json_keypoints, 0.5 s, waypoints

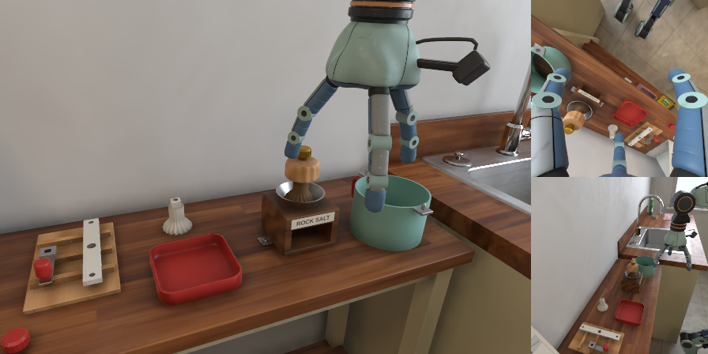R 340 17 219, 1 0 -100, 0 100 0, 142, tips 0 -82 147, 71 41 147, -71 41 147. Base. Camera 49 303 381, 79 -45 -42, -49 -87 3
{"arm": {"points": [339.5, 16.5, 338.6, 340.2, -64.4, 218.6, 340.2, 97.7, 218.7], "thumb": [0.0, -81.8, 146.7], "index": [70.7, 40.8, 146.7], "middle": [-70.7, 40.7, 146.8]}, "base": [0.0, 0.0, 0.000]}

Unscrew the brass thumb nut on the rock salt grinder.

{"arm": {"points": [344.4, 17.5, 336.8, 345.1, -63.4, 216.7, 345.2, 98.7, 216.9]}, "base": [59.5, 17.3, 0.000]}
